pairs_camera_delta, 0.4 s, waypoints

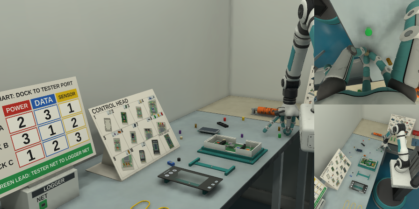R 650 138 1804, 3 97 25, 30 -25 92, 10, tips 0 -13 147, 108 -35 133, 8 10 147, -8 10 147, -110 -36 132. Base. Camera 616, -3 -97 -25

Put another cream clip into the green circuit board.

position x=-13 y=-25 z=-18 rotation rx=+0.4 ry=-4.8 rz=-1.3 grip=-10 thumb thumb_x=+0 thumb_y=+3 thumb_z=-1 index index_x=-2 index_y=+1 index_z=+1 middle middle_x=-2 middle_y=-2 middle_z=-1 ring ring_x=+2 ring_y=-2 ring_z=-1 little little_x=+0 little_y=+0 little_z=+0
